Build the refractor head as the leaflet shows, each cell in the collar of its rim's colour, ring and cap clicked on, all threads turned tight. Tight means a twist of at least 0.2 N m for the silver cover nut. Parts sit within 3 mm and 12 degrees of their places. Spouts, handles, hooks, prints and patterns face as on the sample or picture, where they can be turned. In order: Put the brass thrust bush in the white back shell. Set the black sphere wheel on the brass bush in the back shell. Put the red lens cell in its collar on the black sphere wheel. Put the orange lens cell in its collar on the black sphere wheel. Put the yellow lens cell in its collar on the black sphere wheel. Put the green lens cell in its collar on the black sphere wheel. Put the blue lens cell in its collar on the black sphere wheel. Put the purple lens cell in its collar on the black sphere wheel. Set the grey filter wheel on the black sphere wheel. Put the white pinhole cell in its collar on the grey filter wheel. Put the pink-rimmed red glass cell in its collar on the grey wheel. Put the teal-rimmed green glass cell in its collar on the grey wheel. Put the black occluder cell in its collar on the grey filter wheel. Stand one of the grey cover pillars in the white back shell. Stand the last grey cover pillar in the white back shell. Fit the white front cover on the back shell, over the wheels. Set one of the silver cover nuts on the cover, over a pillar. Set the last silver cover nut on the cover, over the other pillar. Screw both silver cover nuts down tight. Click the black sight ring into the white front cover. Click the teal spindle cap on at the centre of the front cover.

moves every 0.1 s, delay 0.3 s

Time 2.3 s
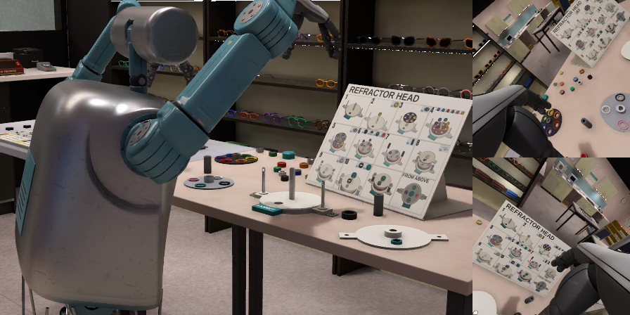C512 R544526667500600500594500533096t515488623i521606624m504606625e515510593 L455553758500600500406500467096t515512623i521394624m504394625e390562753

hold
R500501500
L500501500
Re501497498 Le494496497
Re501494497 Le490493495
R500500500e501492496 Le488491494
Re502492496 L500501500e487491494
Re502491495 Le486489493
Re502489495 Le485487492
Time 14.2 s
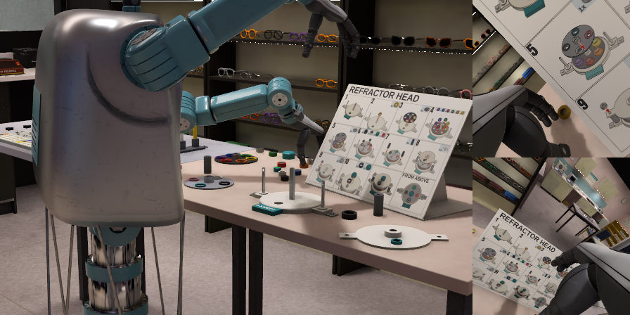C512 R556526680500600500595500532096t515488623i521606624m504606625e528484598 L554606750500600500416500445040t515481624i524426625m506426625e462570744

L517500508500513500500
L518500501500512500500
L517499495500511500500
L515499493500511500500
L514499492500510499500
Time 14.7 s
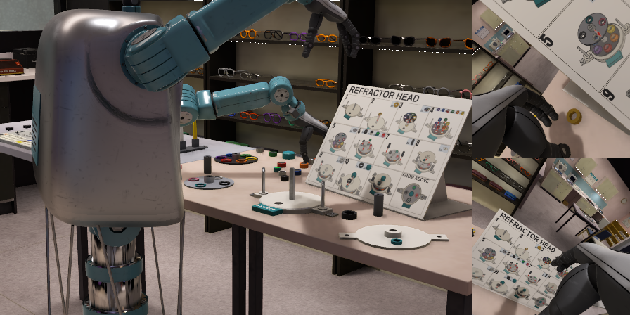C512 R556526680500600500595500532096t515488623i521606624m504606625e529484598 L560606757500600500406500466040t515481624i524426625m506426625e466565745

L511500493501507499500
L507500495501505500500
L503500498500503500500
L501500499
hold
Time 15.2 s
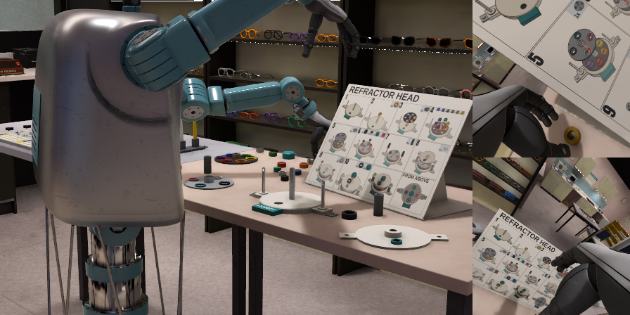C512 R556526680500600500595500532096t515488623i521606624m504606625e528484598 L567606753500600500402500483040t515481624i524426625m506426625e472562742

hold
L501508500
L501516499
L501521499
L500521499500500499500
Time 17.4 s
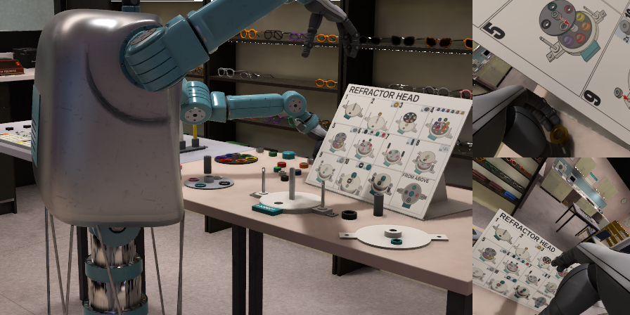C512 R556526680500600500595500532096t515488623i521606624m504606625e529484598 L568615752501600500401501484029t515481625i524437626m506437625e473564739

Lt500491498i500502499m500501499
Lt501487497i499503498m500502498
Lt501483497i499505498m500503498
Lt501483497i499505498m500504498
Li499506498
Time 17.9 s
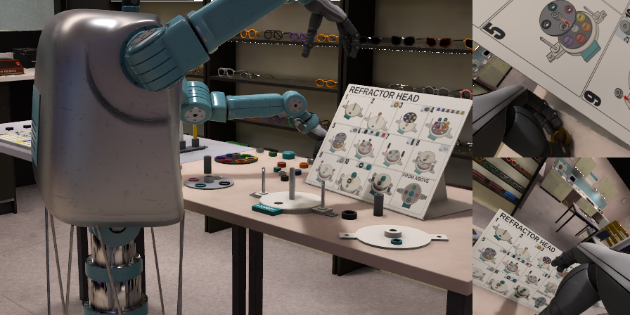C512 R556526680500600500595500532096t515488623i521606624m504606625e529484598 L568615752501600500401501484025t515481625i524441626m506441625e473564739

hold
hold
L500496500
L499486500
L495477501501501499500
L488475501
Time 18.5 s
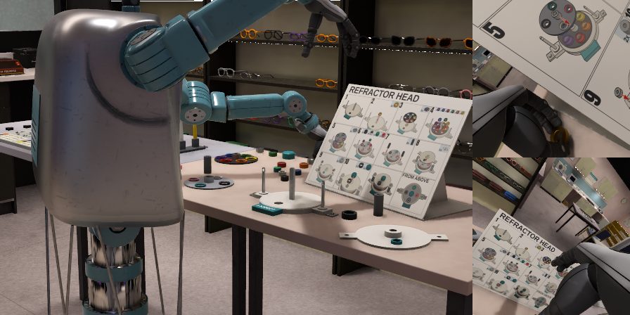C512 R556526680500600500595500532096t515488623i521606624m504606625e529484598 L568615752501600500401501484023t515479625i524441625m506441625e473564739

L481482502500502500500
L475489502499503501500
L470494501500504501500
L468494499500504500500e468503518
L465493495500503500500
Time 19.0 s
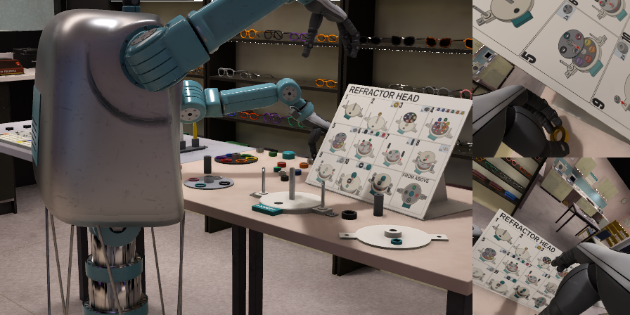C512 R556526680500600500595500532096t515488623i521606624m504606625e529484598 L562605753501600501401501487022t515477625i524440625m506440625e465565746

L463492490499503501500
L463492481499503501500
L466491471499503500500
L473490460500503500500m500506498
L481490451500503501500
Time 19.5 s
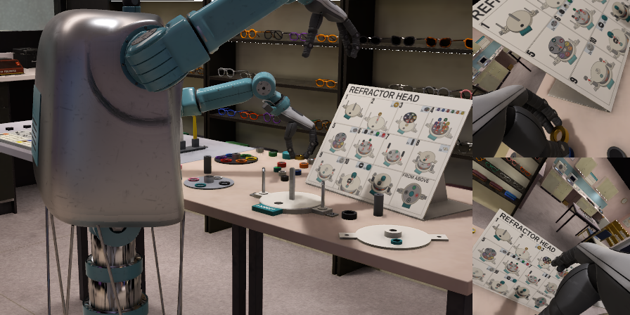C512 R556526680500600500595500532096t515488623i521606624m504606625e529484598 L546602751501600501400501492022t515477625i524440625m506440625e450566753

L490490447
L496490445499502501500
L500489445
L502489445500502500500
L504489445500502500500
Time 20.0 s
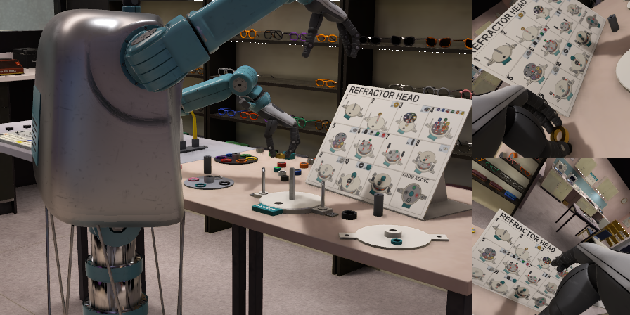C512 R556526680500600500595500532096t515488623i521606624m504606625e529484598 L533596727501600501400501497022t515477625i524440625m506440625e445571752

L505489445
L506489446500502501500
L506490448
L506495455
L505500463
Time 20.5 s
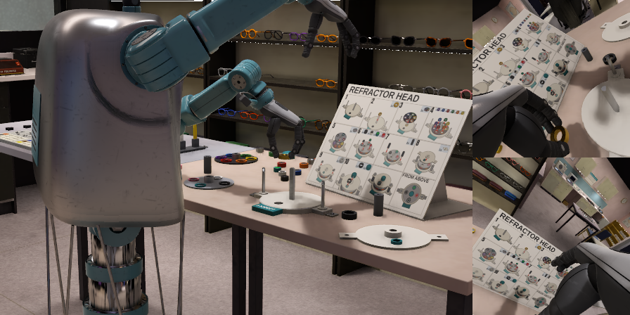C512 R556526680500600500595500532096t515488623i521606624m504606625e528484598 L534590697501600501400501500022t515477625i524440625m507440625e462575738

L503504475
L502506486499501499500
L501505494
hold
L500500500
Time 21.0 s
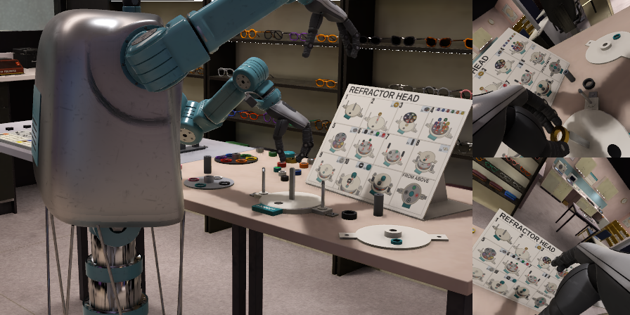C512 R556526680500600500595500532096t515488623i521606624m504606625e528484598 L536589677500600501400500501022t515477625i524440625m507440625e471577726

hold
Lt501487498i498507498m499507497
L500503501
L500506501500500501500
L500507500
L500506500
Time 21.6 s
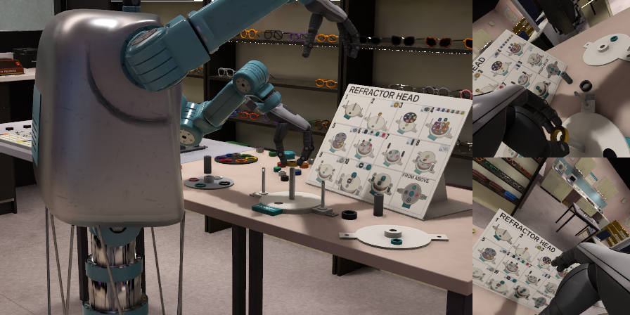C512 R556526680500600500595500532096t515488623i521606624m504606625e529484598 L536590676501600500400501502022t515477625i524440626m506440625e470577726

hold
hold
hold
L499509500
L499519500
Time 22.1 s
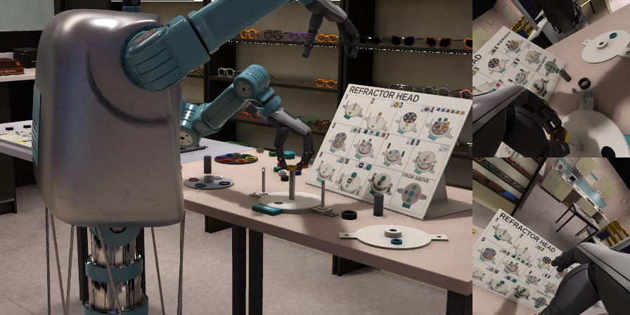C512 R556526680500600500595500532096t515488623i521606624m504606625e529484598 L537593677500600500400500502022t516478625i524440626m506440625e469578726

L499525500e490506502
L499528500e489506502
L499528500e489507501
L499526500t499487497e490507500
L500519500e493505499
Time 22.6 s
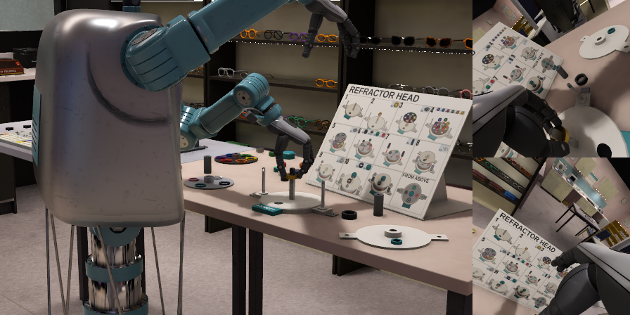C512 R556526680500600500595500532096t515488623i521606624m504606625e529484598 L536601677500600500400500502022t516477625i524440626m506440625e465580727

L500513500t499490498i499506498m500505498e495503499
Lt500497499i500502499m500502499e497501499
L499502500t501500500i500499500m500499500
Lt501501500i500498500m500499500
Lt501502500i500498500m500498500
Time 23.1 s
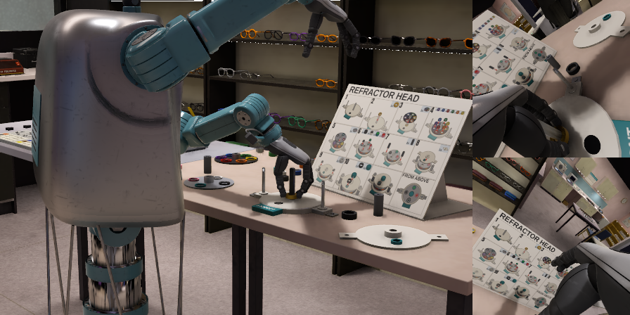C512 R556526680500600500595500532096t515488623i521606624m504606625e528484598 L536611677500600500400500502023t515478625i524440626m506440625e462583727

Lt500502500i500498500m500498500
Lt500505500i499493500m500493500
Lt500505500i500488500m500488500
Lt500502500i500490500m500490500
Lt500498500m501494500
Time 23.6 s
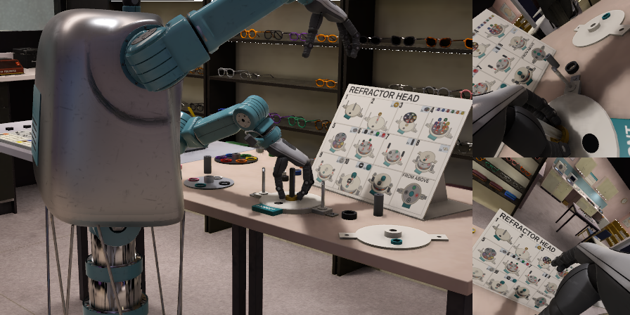C512 R556526680500600500595500532096t515488623i521606624m504606625e529484598 L536611677500600500400500502028t516480625i524437626m506437626e461583727

hold
hold
hold
Li500501500
hold
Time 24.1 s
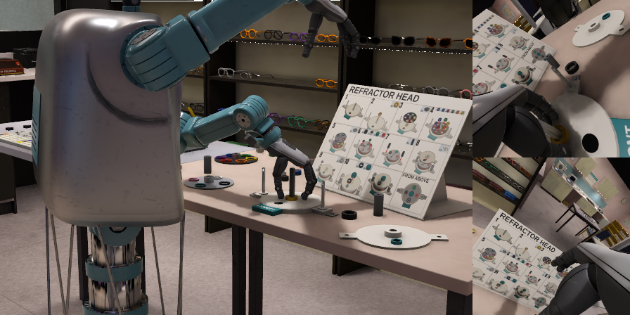C512 R556526680500600500595500532096t515488623i521606624m504606625e529484598 L536611677500600500400500502040t516481625i524426626m507426626e461583727

hold
L500490500
L500478500
L501464500
L500456500t499498500i500501500m500502500
L499457503
L498465508
L495478520
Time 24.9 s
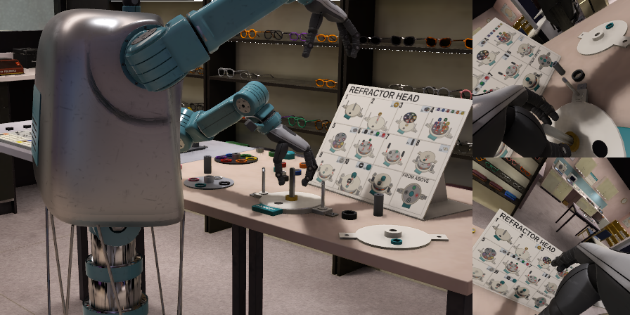C512 R556526680500600500595500532096t515488623i521606624m504606625e528484598 L536598677500600500400500502039t516481625i524427626m507426626e467579727

L492491532
L489500543e476495533
L486505550
L485507553
L486507553
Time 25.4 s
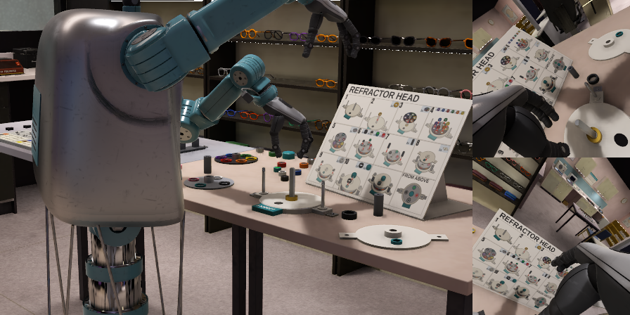C512 R556526680500600500595500532096t515488623i521606624m504606625e529484598 L533588690500600500400500502036t515479625i524427626m507428626e464575736

L486506552
L486507553501499500500
L486507553
L486507553
L486507552500500500500
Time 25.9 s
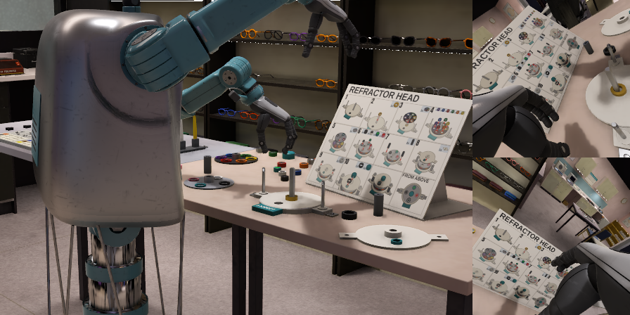C512 R556526680500600500595500532096t515488623i521606624m504606625e529484598 L526591715500600500400500502036t515479625i524428626m507428626e447572750

L486507552
L486507553
L486507553
L486507553
L486507553
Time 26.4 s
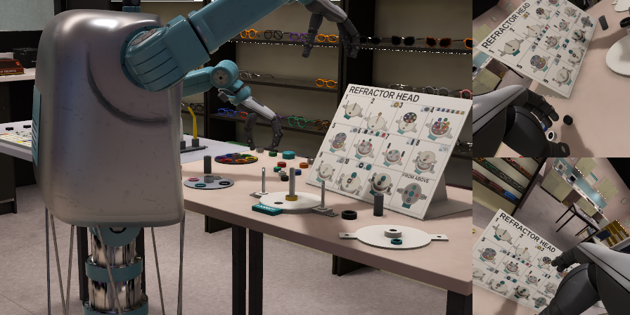C512 R556526680500600500595500532096t515488623i521606624m504606625e529484598 L518595746500600500400500502036t515479625i524428626m507428626e425559762

L486507552
L486507552
L486506553
L486507553
L486506552
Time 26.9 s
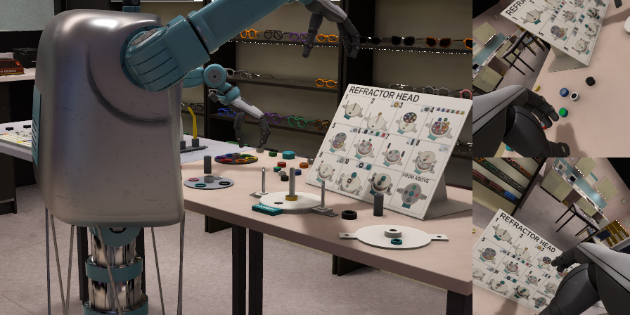C512 R556526680500600500595500532096t515488623i521606624m504606625e529484598 L511598775500600500400500502036t515479625i524428626m507428626e416551765

L486507549
L488506543
L491505536501499500500
L494503525
L496502515501500500500
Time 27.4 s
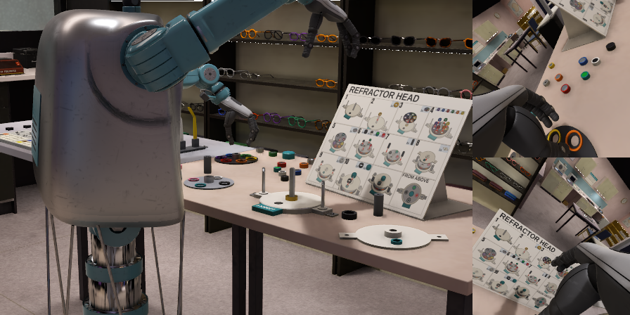C512 R556526680500600500595500532096t515488623i521606624m504606625e529484598 L504602801500600500400500502036t515479625i524428626m507428626e420552765

L498501507
hold
hold
hold
L500508499
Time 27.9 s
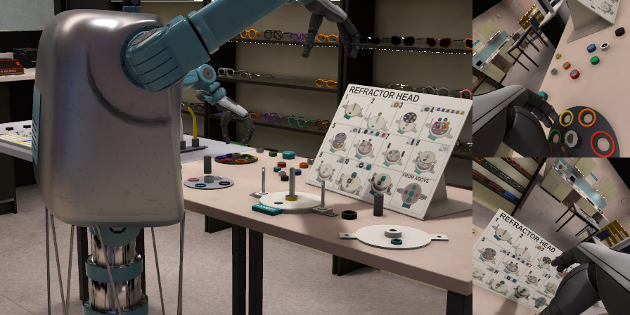C512 R556526680500600500595500532096t515488623i521606624m504606625e528484598 L502603809500600500400500501036t515479625i524428626m507428626e424552765

L499516497
L499521497
L500521499t500496500i500504500m500503500
L500517500500500501500t500494500i500507500m500506500
L500511500t500494500
Lt500494500i500507500m500506500
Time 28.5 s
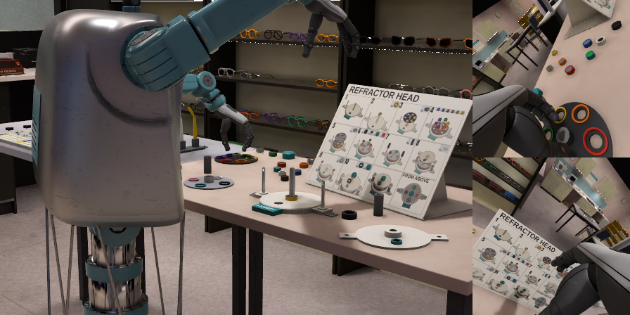C512 R556526680500600500595500532096t515488623i521606624m504606625e529484598 L502611808500600500400500501035t515478625i524428626m507428626e425556764

L500501500t500494500i500507500m500506500
Lt500494500i500507500m500506500
Lt500495499i499504499m500502499
Lt501487496i499506497m499505497
Lt502479493i498509496m499508496
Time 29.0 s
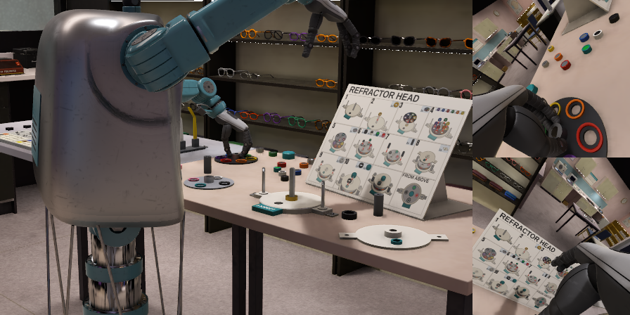C512 R556526680500600500595500532096t515488623i521606624m504606625e529484598 L502613808500600501400500502021t515472626i524437627m507436626e426557763

Lt502479492i498510496
Lt502479492i498512496m500510496
Lt502479493
hold
L501499500
hold
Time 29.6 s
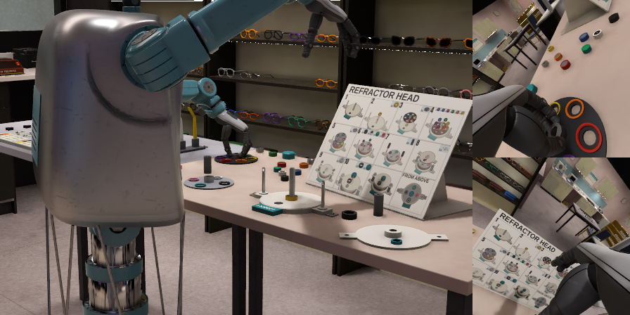C512 R556526680500600500595500532096t515488623i521606624m504606625e529484598 L502614808499600501400499502018t515470624i524437626m506437625e426557763

hold
L500499500
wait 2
L500488500
L500478498
L502474491
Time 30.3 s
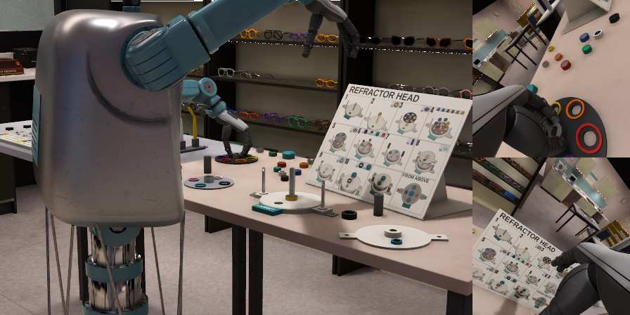C512 R556526680500600500595500532096t515488623i521606624m504606625e529484598 L502613808500600500400500502018t515470624i524437626m506437625e426557763

L505476481
L509482467
L512488455
L513491447499501499500
L514490445
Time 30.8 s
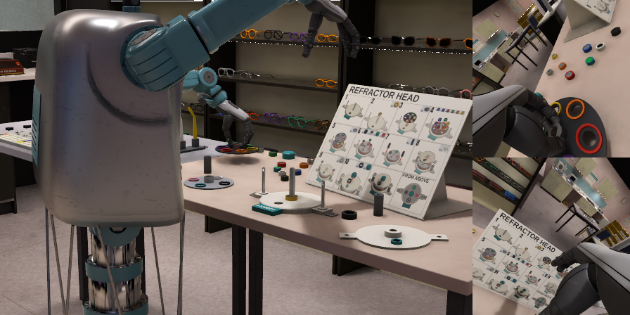C512 R556526680500600500595500532096t515488623i521606624m504606625e528484598 L503603802499600501400499501018t515470624i524437626m506437625e420552765

L515490445499501500500e497496501
L515490445
L515490445
L515490444499501500500
L515490445
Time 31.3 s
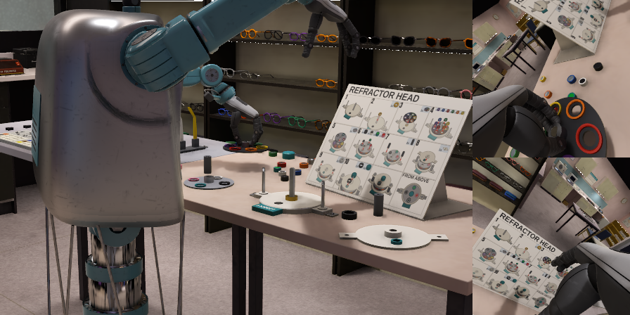C512 R556526680500600500595500532096t515488623i521606624m504606625e529484598 L511598774500600501400500503018t515470624i524437626m506437625e416550766

L514490445
L514490445499501499500
L515490445
L515491445
L515491445500501500500
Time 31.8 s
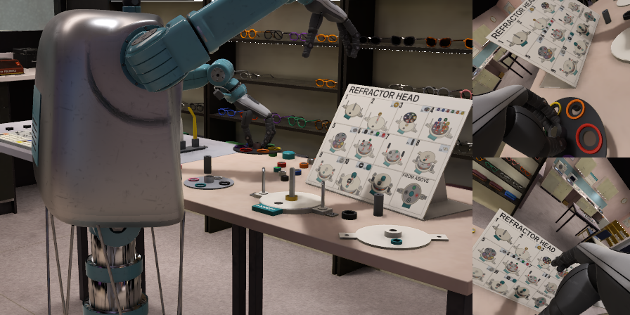C512 R556526680500600500595500532096t515488623i521606624m504606625e528484598 L518593745500600500400500503018t515470624i524437626m506437625e426559762

L514490445
L514490445500501500500
L514490445
L515491445499501500500
L514494445
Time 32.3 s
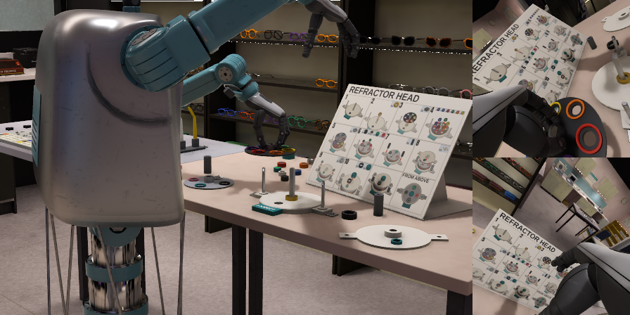C512 R556526680500600500595500532096t515488623i521606624m504606625e528484598 L526588715500600500400500505018t515470624i524437626m506437625e448569752

L513498447500501500500
L512501454
L510503462
L506506475
L504507486
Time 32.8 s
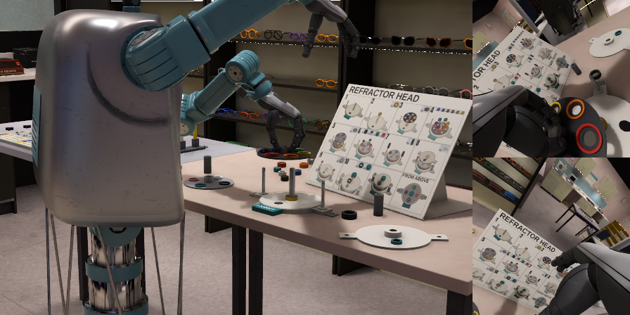C512 R556526680500600500595500532096t515488623i521606624m504606625e528484598 L533585686500600500400500506018t515470624i524437626m506437625e468573734

L501505495
L500502499
hold
hold
L500499500
